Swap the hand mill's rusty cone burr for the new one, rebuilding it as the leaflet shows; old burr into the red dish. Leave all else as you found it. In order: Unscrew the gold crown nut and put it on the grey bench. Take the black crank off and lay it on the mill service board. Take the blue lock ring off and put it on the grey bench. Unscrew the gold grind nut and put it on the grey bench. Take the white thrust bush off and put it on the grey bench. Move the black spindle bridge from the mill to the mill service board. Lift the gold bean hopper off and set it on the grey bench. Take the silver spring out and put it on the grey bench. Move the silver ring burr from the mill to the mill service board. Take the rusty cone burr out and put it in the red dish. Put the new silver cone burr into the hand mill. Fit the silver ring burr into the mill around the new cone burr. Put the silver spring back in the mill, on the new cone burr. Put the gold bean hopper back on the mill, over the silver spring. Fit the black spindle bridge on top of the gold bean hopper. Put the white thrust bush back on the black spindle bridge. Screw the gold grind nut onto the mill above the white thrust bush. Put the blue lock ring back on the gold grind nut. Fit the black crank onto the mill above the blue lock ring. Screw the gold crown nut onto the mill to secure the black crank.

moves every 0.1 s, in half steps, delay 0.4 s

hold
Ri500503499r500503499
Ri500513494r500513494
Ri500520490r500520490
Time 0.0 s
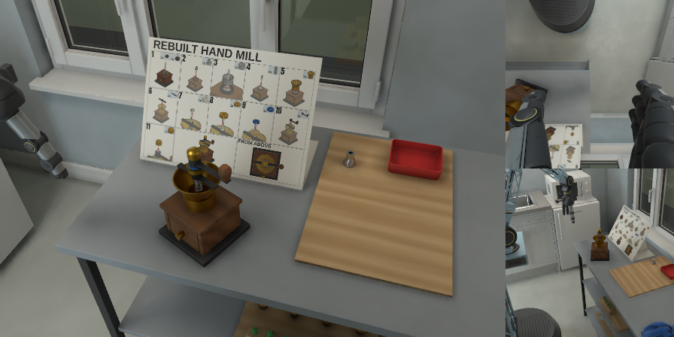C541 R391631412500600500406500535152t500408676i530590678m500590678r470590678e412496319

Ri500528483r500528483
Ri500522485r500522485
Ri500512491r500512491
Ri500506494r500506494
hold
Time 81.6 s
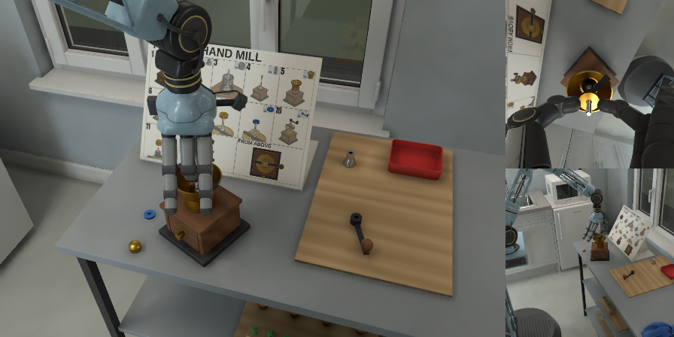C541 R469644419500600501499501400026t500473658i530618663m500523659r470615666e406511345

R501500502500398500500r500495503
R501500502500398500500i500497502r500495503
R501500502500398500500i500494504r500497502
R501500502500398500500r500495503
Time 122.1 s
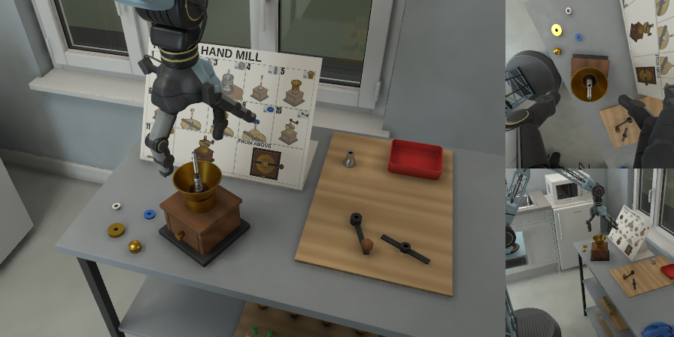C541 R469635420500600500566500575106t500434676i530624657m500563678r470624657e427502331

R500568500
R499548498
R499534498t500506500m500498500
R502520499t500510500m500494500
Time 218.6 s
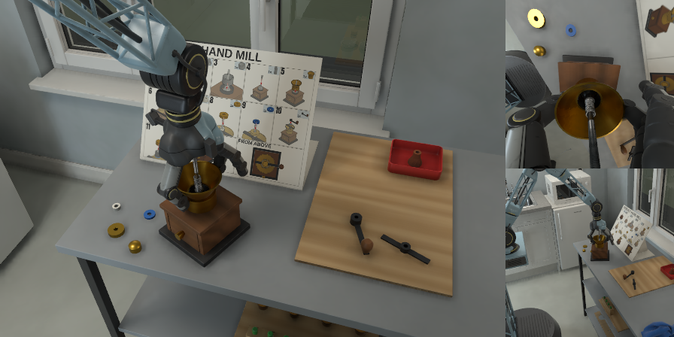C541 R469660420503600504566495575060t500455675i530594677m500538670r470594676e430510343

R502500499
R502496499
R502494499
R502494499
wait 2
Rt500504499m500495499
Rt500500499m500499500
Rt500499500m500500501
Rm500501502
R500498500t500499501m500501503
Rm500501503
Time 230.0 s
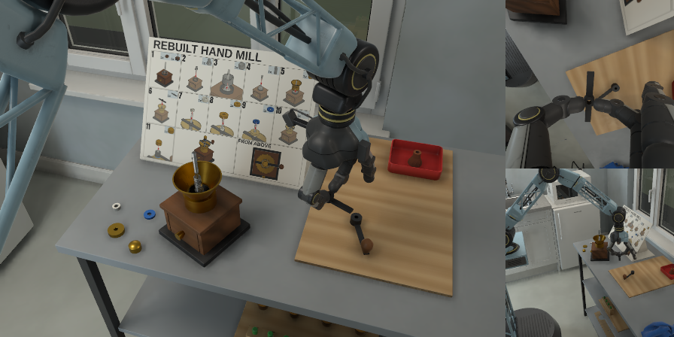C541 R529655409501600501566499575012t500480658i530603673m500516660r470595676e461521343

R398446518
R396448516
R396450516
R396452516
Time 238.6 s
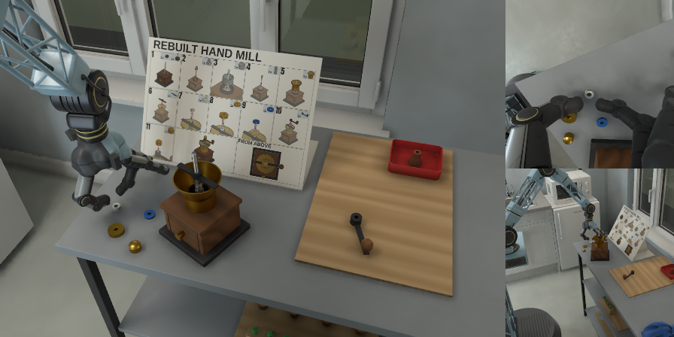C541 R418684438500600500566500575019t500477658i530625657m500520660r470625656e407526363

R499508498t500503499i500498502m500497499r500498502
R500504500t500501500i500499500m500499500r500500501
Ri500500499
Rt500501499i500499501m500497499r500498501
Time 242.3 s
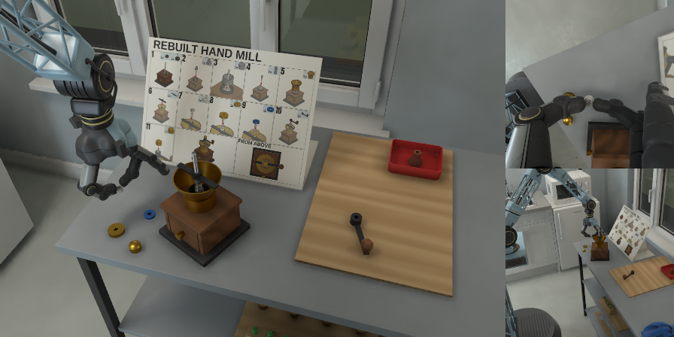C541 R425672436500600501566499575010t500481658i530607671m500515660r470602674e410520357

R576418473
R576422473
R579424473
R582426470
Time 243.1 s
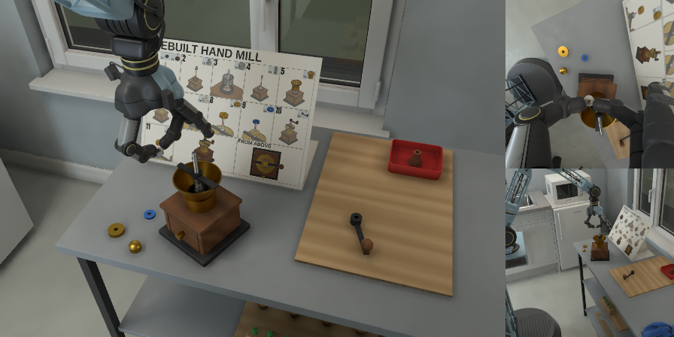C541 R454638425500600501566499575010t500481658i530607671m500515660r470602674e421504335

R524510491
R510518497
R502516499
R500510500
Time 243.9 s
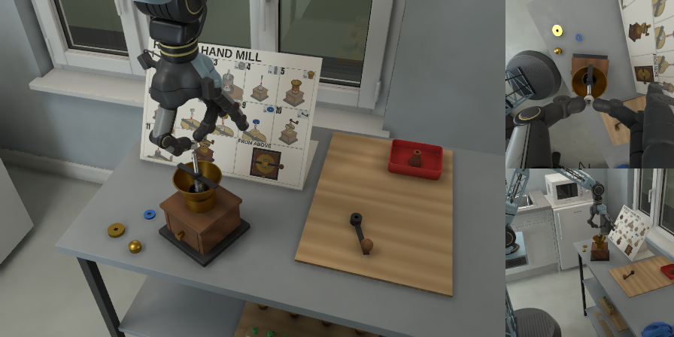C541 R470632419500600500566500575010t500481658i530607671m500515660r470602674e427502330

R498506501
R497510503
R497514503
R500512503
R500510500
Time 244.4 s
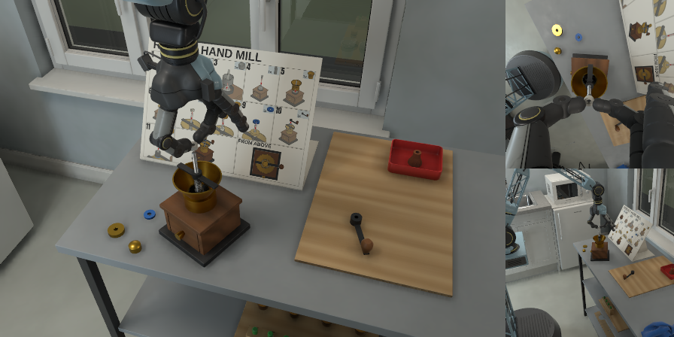C541 R470632419500600500566500575010t500481658i530607671m500515660r470602674e427502330

R502510499
R502508499
R500508500
hold
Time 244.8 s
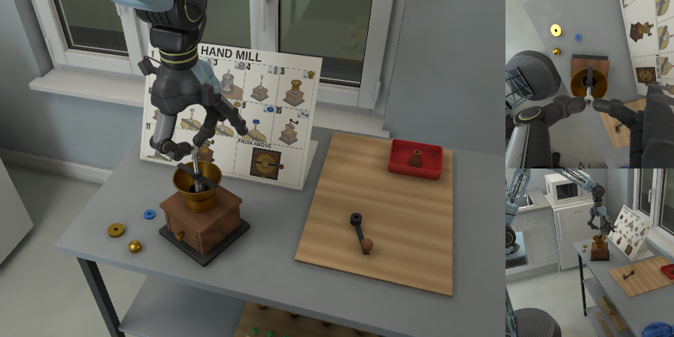C541 R469635420500600500566500575010t500481658i530607671m500515660r470602674e427503332

hold
hold
R500510500
R500522500
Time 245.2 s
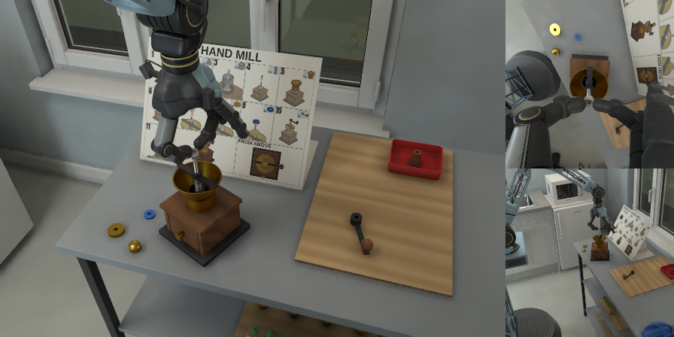C541 R469637420500600500566500575010t500481658i530607671m500515660r470602674e428503332

R500536500
R500544500
R500538500
R500528500
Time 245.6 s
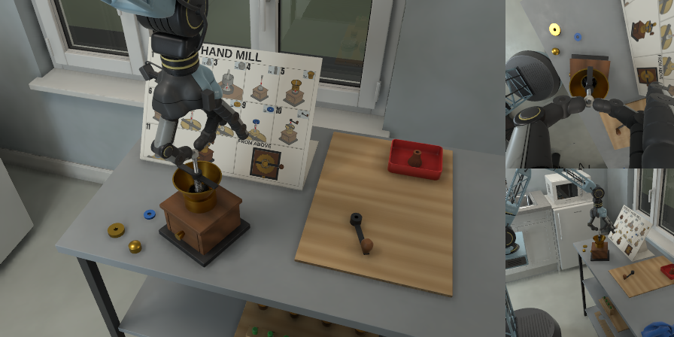C541 R469638420500600500566500575010t500481658i530607671m500515660r470602674e428503333

R500516500
R500514500
R500508500
hold
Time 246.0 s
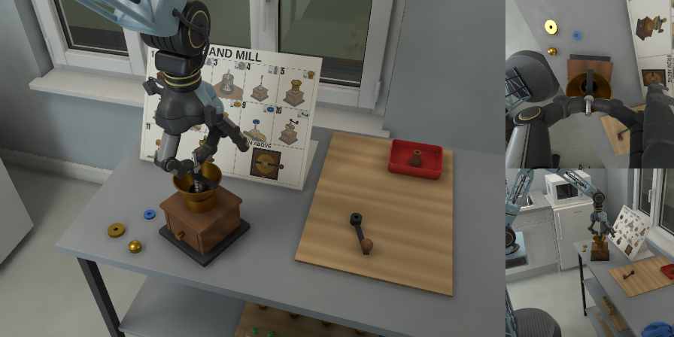C541 R469645420500600500566500575010t500481658i530607671m500515660r470602674e429506336

hold
Rt500503499m500496499
R500500500t500500501m500499500
Rt500499500m500501500
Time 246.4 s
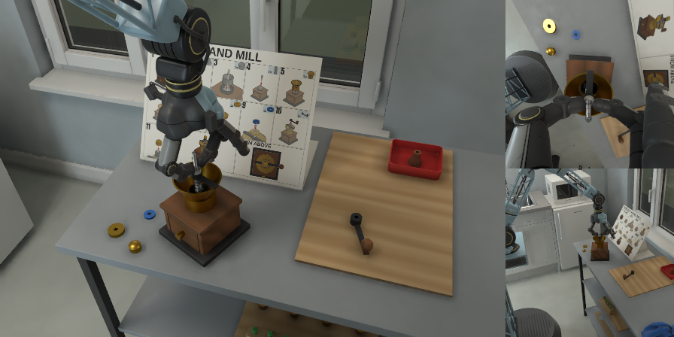C541 R469647420500600500566500575010t500481658i530607671m500515660r470602674e429507338

hold
Rt500498500m500502500
Rt500498500m500502500
Rt500495500i500502499m500506500r500503498
R500498500t500500499i500508494m500501500r500513492
R500488500t500498500i500511492m500504500r500517488
R500476500t500495500i500512490m500506500r500516488
R499456498t500492500i500509492m500509500r500509492
R497440500500498500500r500508493
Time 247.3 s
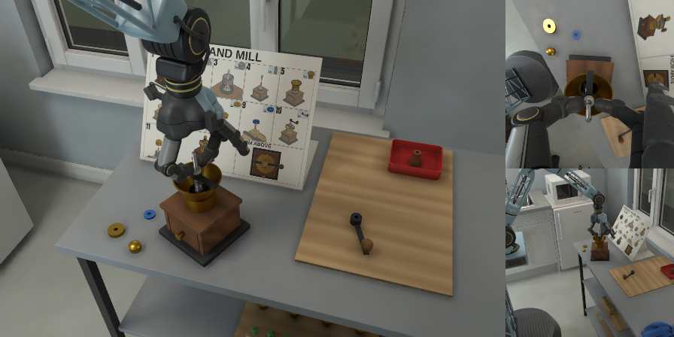C541 R469647420500600500566500575018t500478658i530608670m500519660r470603673e429507338

R474448501500480500500i500509492r500508493
R445476499500458500500
R419520500498448501500r500507494
R409552500498450501500r500503497
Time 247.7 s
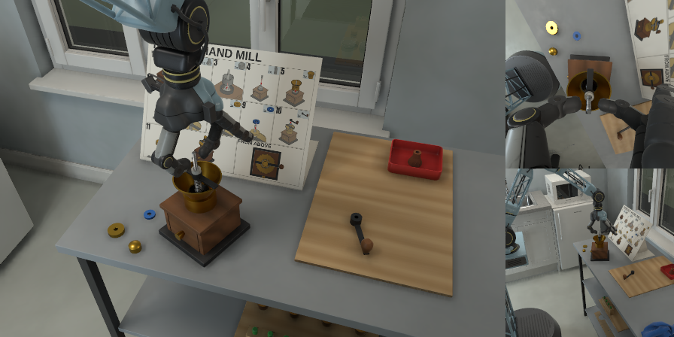C541 R469641420500600500566500575029t500473658i530617664m500525660r470616664e429505335

R412574501500460500500i500503497r500505496
R413580499500468500500r500504496
R416582500500476500500r500505496
R418584501500482500500r500505496
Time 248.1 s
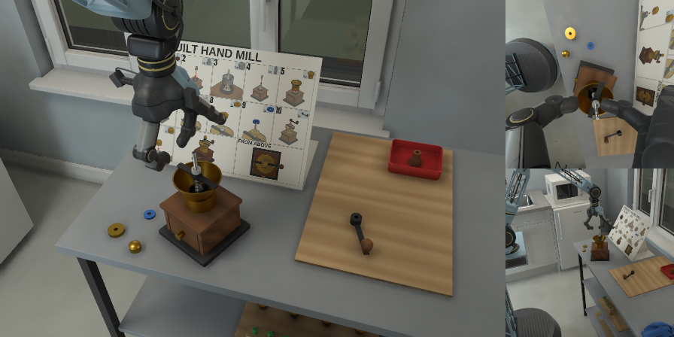C541 R458639420500600500544500590034t500470657i530623659m500528660r470621660e426502331

R420586501500488500500r500503497
R422586500501492502500
R433582498r500501499
R445572499r500503497
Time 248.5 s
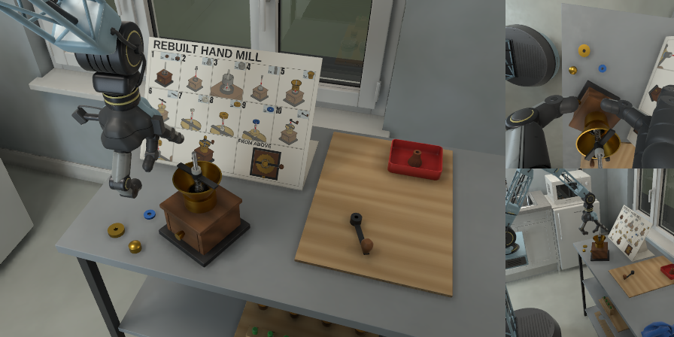C541 R441655420500600500523500597035t500470658i530622659m500528660r470623659e423505337

R462556501
R476542499r500503497
R489528499
R496522498
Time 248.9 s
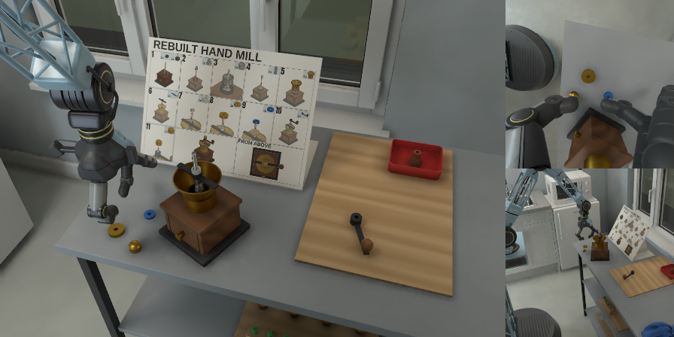C541 R426672420500600500519500598035t500470658i530622659m500528660r470622659e418512347

R500514500
R502508499
R502504499
hold
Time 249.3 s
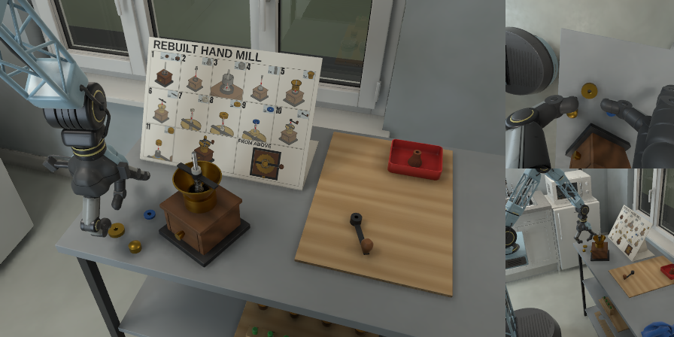C541 R421680420500600500519500598035t500470658i530622659m500528660r470622659e416516353

hold
hold
R500512500
R498524501
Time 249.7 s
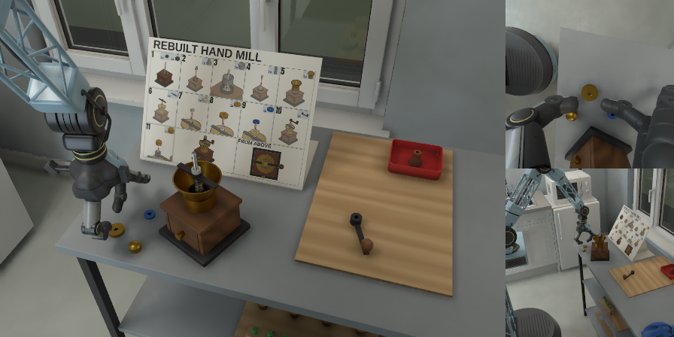C541 R422682420500600500519500598035t500470658i530622659m500528660r470622659e416518354

R498534501
R500532500t500502500i500502498m500498500r500502498
R500522500t500501500m500499500
R500514500t500502500i500501499m500496499r500501499
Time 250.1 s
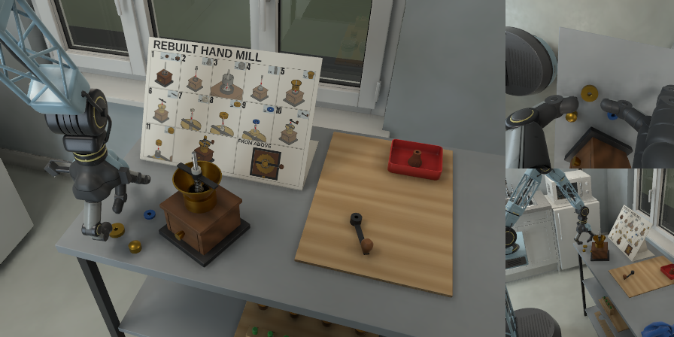C541 R422683420500600500519500598035t500470658i530622659m500528660r470622659e416518354

Rt500501500i500503497m500499500r500503497
Rt500499500
Rt500502499i500502498m500496499r500502498
Rt500501500i500504496m500499500r500504496
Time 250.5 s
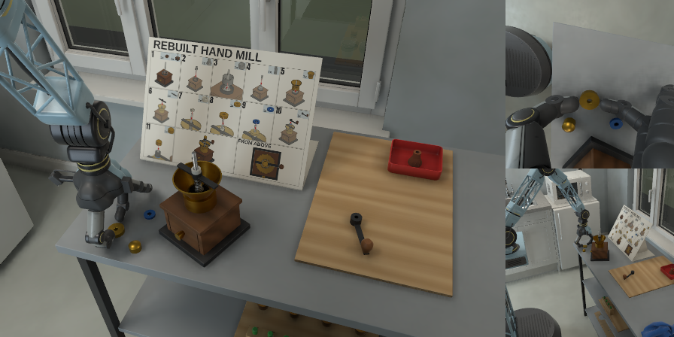C541 R421689420500600500519500598033t500471658i530621660m500527660r470621660e416522358

Rt500504500i500504496m500496500
Rt500504501m500496501
Rt500504501
Rt500499500m500499500
Rt500502498i500503497m500496497r500503497
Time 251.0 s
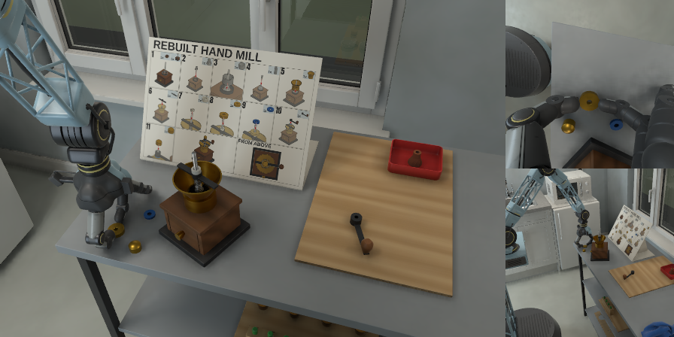C541 R421689420500600500519500598028t500472657i530620661m500524659r470620661e416522359

Rt500504497i500499501m500492496r500499501
Rt500506497i500495504m500491496r500495504
Ri500493505m500491496r500493505
Rt500507497i500493505m500490496r500493505
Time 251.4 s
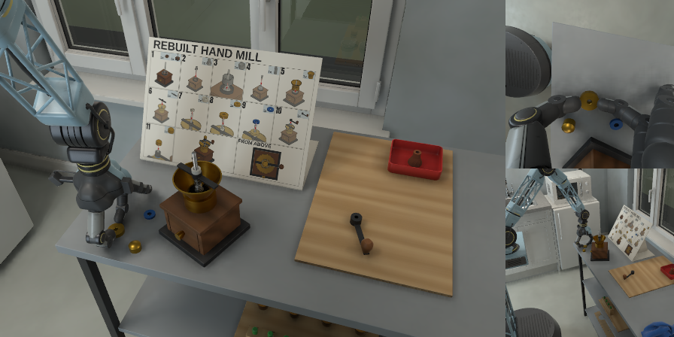C541 R421689420500600500519500598025t500474659i530620661m500522661r470620661e416522358

Ri500493505r500492505
Ri500492505r500492505
Rr500492505
R502500499499498498500r500492505
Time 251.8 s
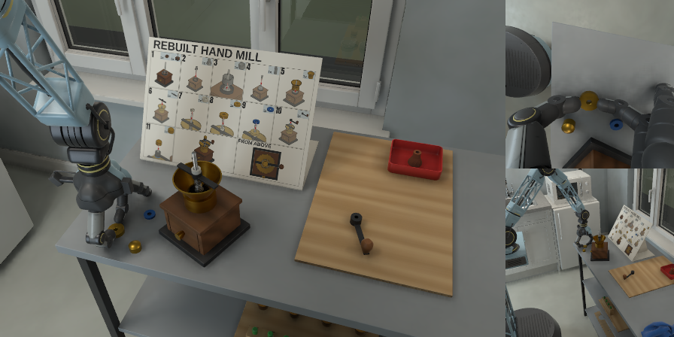C541 R421689420500600500519500598025t500474658i530613666m500522660r470614666e416522359

Ri500494504m500489495r500492505
Ri500493504
R499500498
Ri500496502r500496502
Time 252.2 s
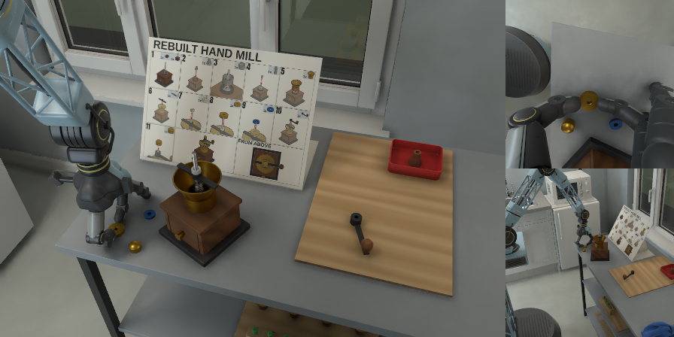C541 R421689420500600501519499598025t500474658i530608670m500522660r470608670e416522358

R499500498i500496502
R502498499
R502494499i500495502r500495502
R499492498
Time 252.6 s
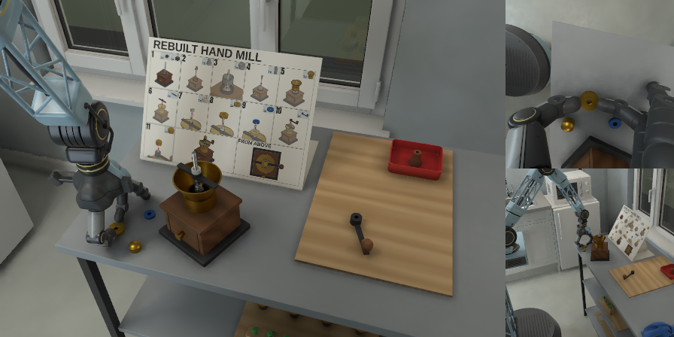C541 R422689421501600501518499598025t500474658i530604672m500522660r470604672e416521358

R499490498i500495502r500495502
R500484500498498501500i500495502r500495502
R501474502500488500500
R503464500500474500500
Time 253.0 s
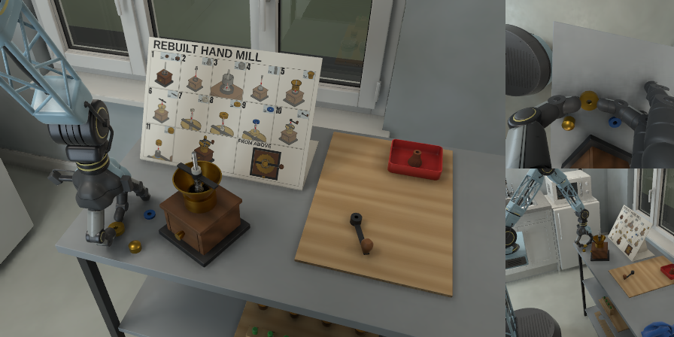C541 R422688420500600501518499598025t500474658i530601674m500522660r470601674e416521358

R504450499500456500500
R510436499500440500500
R516424500500428500500e533464452
R521418500500422500500
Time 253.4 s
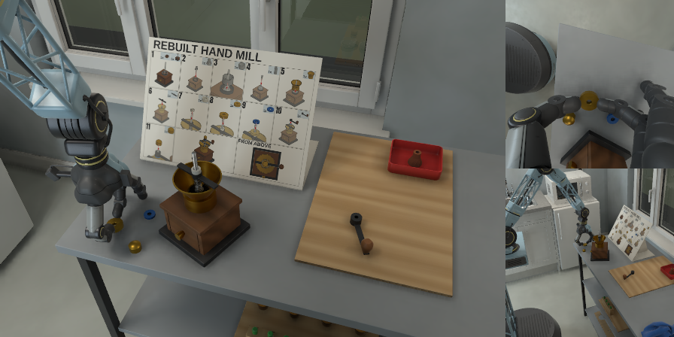C541 R422684420500600500513500599025t500474658i530596676m500522660r470596676e416519356

R528418500497420500500
R537418498497420500500
R543422498500418500500
R547424500500418500500
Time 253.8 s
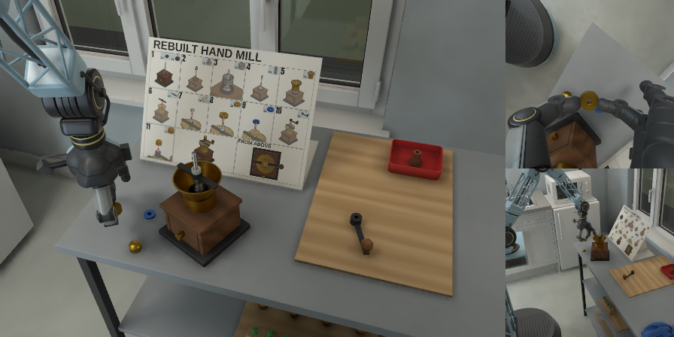C541 R424671420500600501470500595025t500474658i530595676m500522660r470595676e422513348

R554430499500420500500
R557434499497420500500
R561438498499418498500
R564440499499418498500
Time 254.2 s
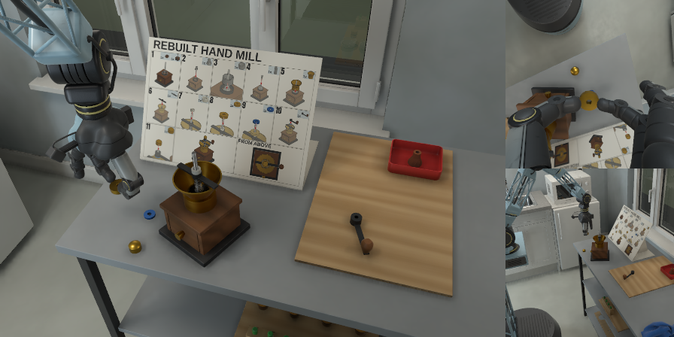C541 R431655420500600501423500564025t500474658i530595676m500522660r470595676e430506337

R568446498500420500500
R570450499498422501500
R571456498498424501500
R572462499500424500500
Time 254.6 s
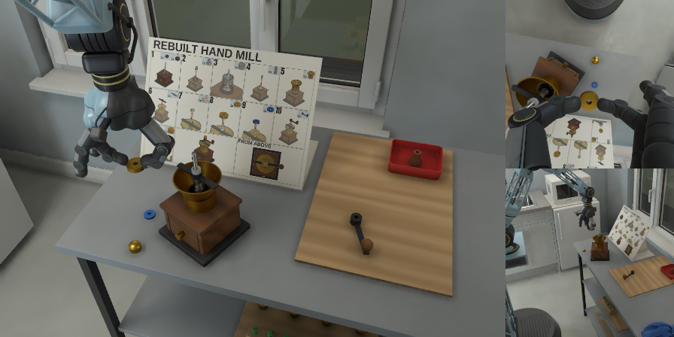C541 R442642420500600500401500512025t500474658i530595676m500522660r470595676e439503328

R571470498500428500500
R566478497499436498500
R550492500499452498500
R531502500502466499500
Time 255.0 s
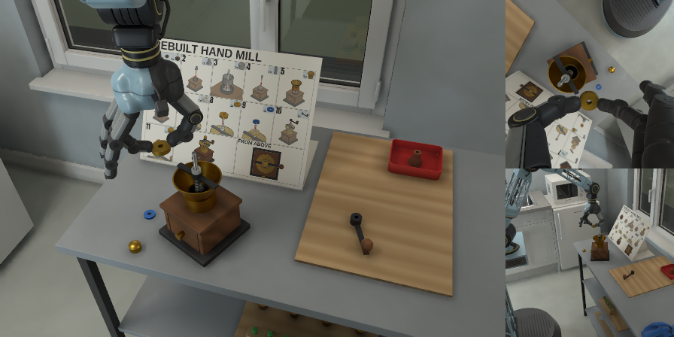C541 R456632419500600500409499459025t500474658i530595676m500522660r470595676e447502322

R516512500502482499500
R506516500
R500514500
R499510498
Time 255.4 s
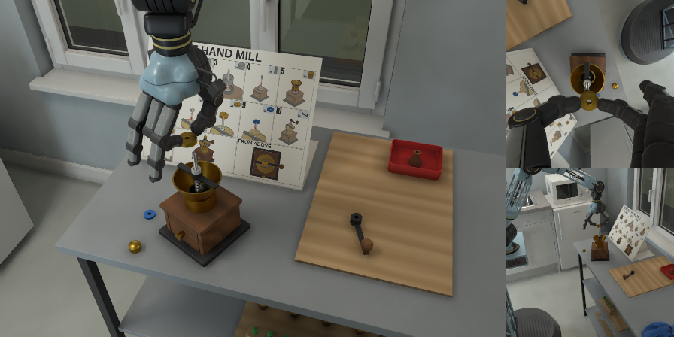C541 R468629419500600499433500426025t500474658i530595676m500522660r470595676e455503319

R499504498500500500500
hold
hold
hold
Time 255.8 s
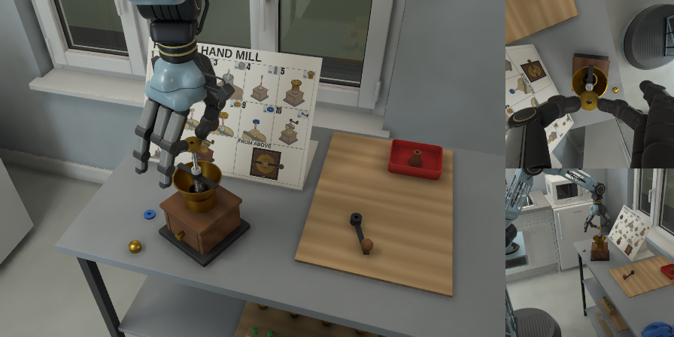C541 R469631419500600500437500422025t500474658i530595676m500522660r470595676e457504319

R502504499
R503508500
R502512499
R500512500
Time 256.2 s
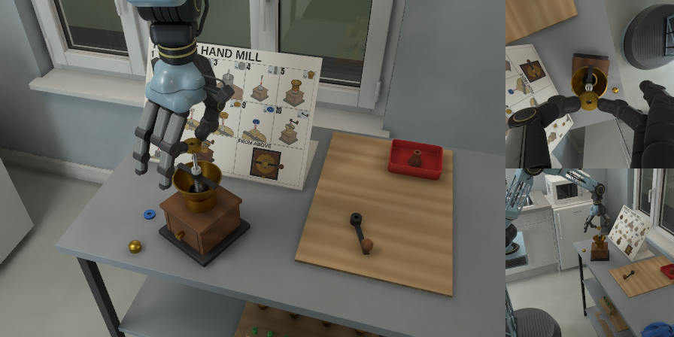C541 R469632419500600500437500422025t500474658i530595676m500522660r470595676e457505320

R500512500
R500510500
R500508500
R500506500
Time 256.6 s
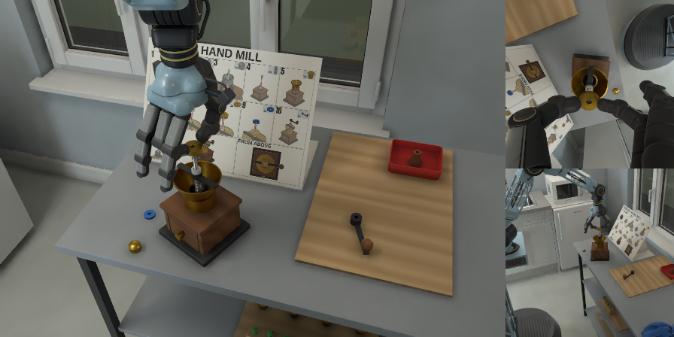C541 R469634419500600500437500422025t500474658i530595676m500522660r470595676e458505320

R500504500
hold
hold
R500506500
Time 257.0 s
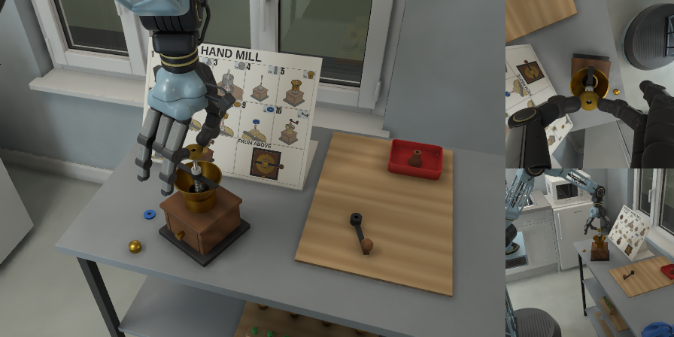C541 R469636419500600500437500422025t500474658i530595676m500522660r470595676e458506321

R500514500
R500526500
R500530500
R500526500
R500518500
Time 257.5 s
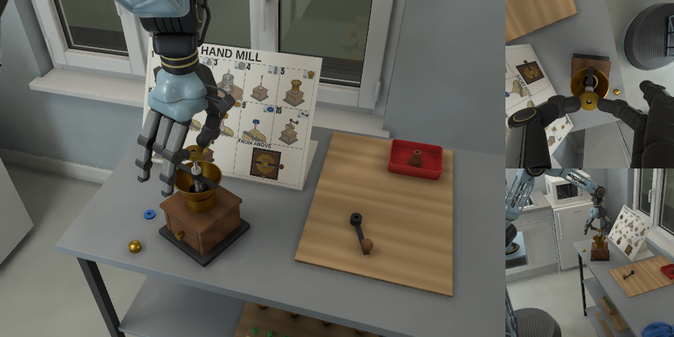C541 R469636419500600500437500422025t500474658i530595676m500522660r470595676e458506321

R500514500
R500512500
hold
R500502500
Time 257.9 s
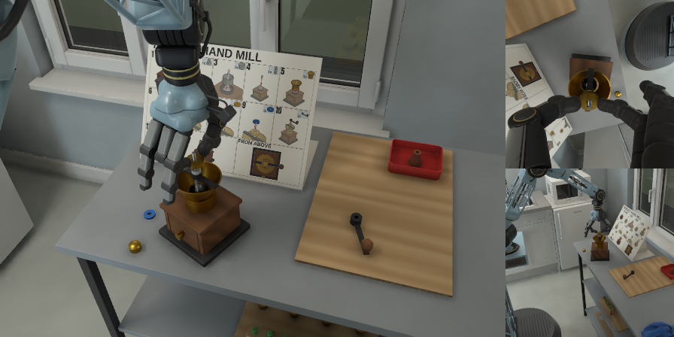C541 R469642419500600500437500422025t500474658i530595676m500522660r470595676e460508324

hold
hold
R498500501500540500500
R498500501500580500500
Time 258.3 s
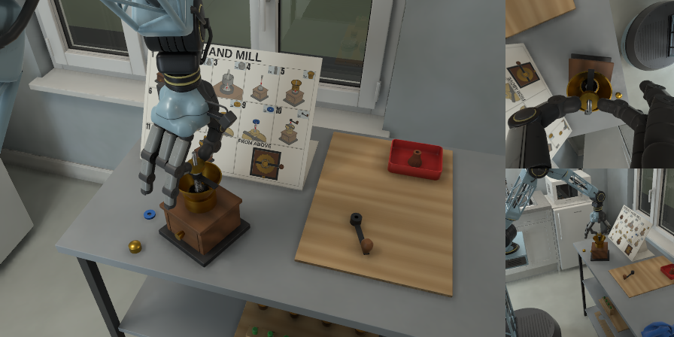C541 R469644419500600500437500422025t500474658i530595676m500522660r470595676e461508324

R498500504500602500500
R498500504501602502500
R498500504501602502500
R498500504500600500500
R498500504500600500500
